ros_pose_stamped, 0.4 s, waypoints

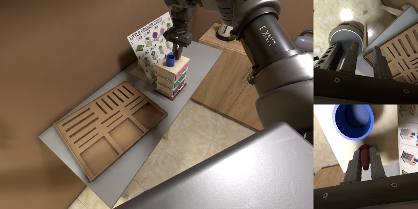R 664 -400 213, 1 -1 -100, 87 49 0, 15. L 398 385 347, 0 0 -100, 87 -50 0, 26. Base. Camera 118 -31 640, 55 -26 -79, -42 -91 0
right_pose: {position: {x: 0.6637, y: -0.4002, z: 0.2128}, orientation: {x: 0.505, y: 0.863, z: -0.002, w: 0.005}}
right_gripper: {position: 0.0155}
left_pose: {position: {x: 0.3984, y: 0.3850, z: 0.3474}, orientation: {x: 0.866, y: 0.500, z: 0.000, w: 0.002}}
left_gripper: {position: 0.0258}
base: {forward: 0.0000, left: 0.0000, turn_left: 0.000}

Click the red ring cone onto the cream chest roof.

right_pose: {position: {x: 0.6634, y: -0.4008, z: 0.2015}, orientation: {x: 0.504, y: 0.863, z: -0.004, w: 0.004}}
right_gripper: {position: 0.0089}
left_pose: {position: {x: 0.3994, y: 0.3840, z: 0.3477}, orientation: {x: 0.867, y: 0.498, z: 0.000, w: -0.002}}
